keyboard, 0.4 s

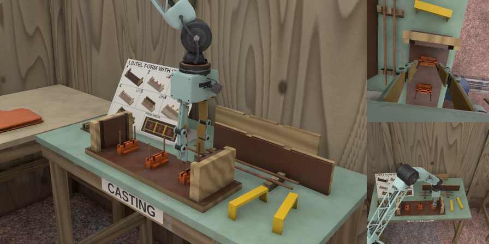R 36 485 1081, 0 100 0, -67 0 -74, 72. Base. Camera 1462, 1 35 94, 100 -2 0

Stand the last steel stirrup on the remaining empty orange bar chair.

> f18 x8
